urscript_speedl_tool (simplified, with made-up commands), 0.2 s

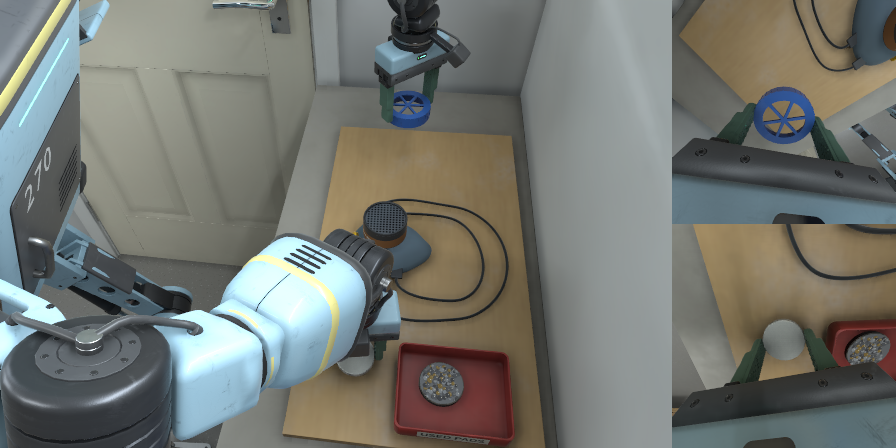R -2 694 335, 0 100 1, 100 0 5, 53. L 99 583 735, 0 100 0, -85 -1 -53, 75. Base. Camera 1552, -3 77 63, 100 4 0

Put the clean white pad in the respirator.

right: speedl(in_tool([0.000, 0.000, 0.000, 0.00, 0.00, 0.00]), a=5)
right: rq_move(139)
left: speedl(in_tool([0.000, 0.000, 0.000, 0.00, 0.00, 0.00]), a=5)
left: rq_move(102)
set_base([0.000, 0.000, 0.00])
